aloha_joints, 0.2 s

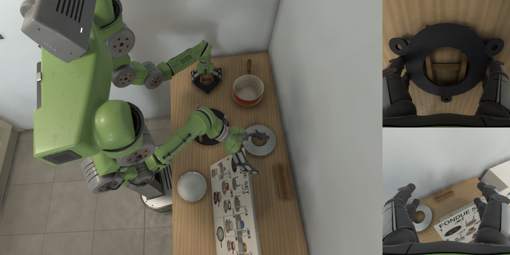R joints -15 -54 66 109 110 98 -78, 457 -262 1119, 66 -48 -57, -59 -81 0, 121, tips 18 -68 147, 18 69 146, -18 68 147, -18 -68 147. L joints 23 -16 42 58 149 100 -67, 409 337 772, 0 0 -100, 97 -22 0, 126, tips 19 80 142, 18 -80 142, -18 -80 142, -18 81 141. Torso joints 806. Base. Camera 258 -498 2040, -1 40 -91, 96 -24 -11
[0.402, -0.285, 0.730, 1.010, 2.603, 1.749, -1.166, 1.00, 0.019, 0.080, 0.142, 0.018, -0.080, 0.142, -0.018, -0.080, 0.142, -0.018, 0.081, 0.141, -0.259, -0.934, 1.154, 1.897, 1.925, 1.710, -1.357, 0.96, 0.018, -0.068, 0.147, 0.018, 0.069, 0.146, -0.018, 0.068, 0.147, -0.018, -0.068, 0.147, 0.806, 0.000, 0.000, 0.000]

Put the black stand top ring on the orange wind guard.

[0.386, -0.328, 0.790, 1.052, 2.566, 1.829, -1.187, 1.00, 0.018, 0.071, 0.146, 0.018, -0.064, 0.147, -0.018, -0.064, 0.147, -0.018, 0.063, 0.148, -0.257, -0.936, 1.153, 1.899, 1.927, 1.709, -1.357, 0.96, 0.018, -0.068, 0.146, 0.018, 0.068, 0.146, -0.018, 0.068, 0.147, -0.018, -0.068, 0.147, 0.806, 0.000, 0.000, 0.000]
